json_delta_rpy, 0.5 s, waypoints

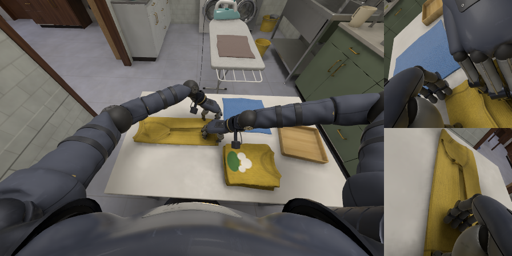R 421 -97 25, 1 2 -100, 36 93 2, 46, tips 15 16 124, 21 77 125, 4 77 125, -12 78 122, -28 80 109. L 542 -101 26, 0 -2 -100, 5 100 -2, 47, tips 15 -16 125, 21 -78 125, 4 -78 125, -13 -78 122, -28 -80 110. Base. Head 0 57. Camera 120 0 592, 54 0 -84, 0 -100 0

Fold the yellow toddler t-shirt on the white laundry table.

{"right": {"position": {"x": 0.5, "y": 0.6, "z": -8.5}, "rotation": {"roll": 0.0, "pitch": -0.1, "yaw": 0.0}, "thumb": {"thumb_x": -0.2, "thumb_y": -0.6, "thumb_z": 0.0}, "index": {"index_x": 0.0, "index_y": -0.2, "index_z": 0.0}, "middle": {"middle_x": 0.0, "middle_y": 0.8, "middle_z": 0.0}, "ring": {"ring_x": 0.0, "ring_y": 0.2, "ring_z": 0.0}, "little": {"little_x": 0.1, "little_y": 0.3, "little_z": 0.0}}, "left": {"position": {"x": 0.3, "y": 0.6, "z": -9.2}, "rotation": {"roll": 0.0, "pitch": -0.1, "yaw": 0.0}, "thumb": {"thumb_x": 0.1, "thumb_y": 0.3, "thumb_z": 0.0}, "index": {"index_x": 0.0, "index_y": -0.2, "index_z": 0.0}, "middle": {"middle_x": 0.0, "middle_y": -0.6, "middle_z": 0.0}, "ring": {"ring_x": 0.0, "ring_y": -0.2, "ring_z": 0.0}, "little": {"little_x": 0.1, "little_y": -0.3, "little_z": 0.0}}, "base": {"forward": 0.1, "left": 0.0, "turn_left": 0.0}, "head": {"pan": -0.1, "tilt": 0.0}}
